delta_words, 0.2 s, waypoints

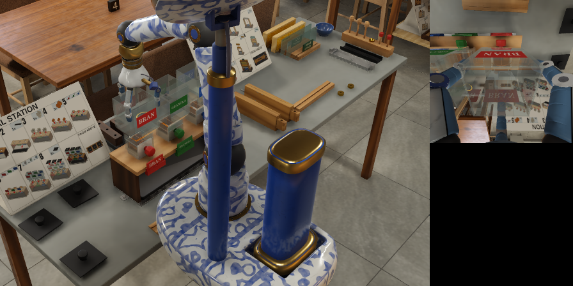R -231 1001 1456, 0 100 2, -96 1 -29, 109, tips 0 -64 147, 54 32 146, -52 30 147. Base. Camera 1342, 1 62 79, 100 -1 0

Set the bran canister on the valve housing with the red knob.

R down 5 tipaway 0 close 15t501525500i464477494m530485497
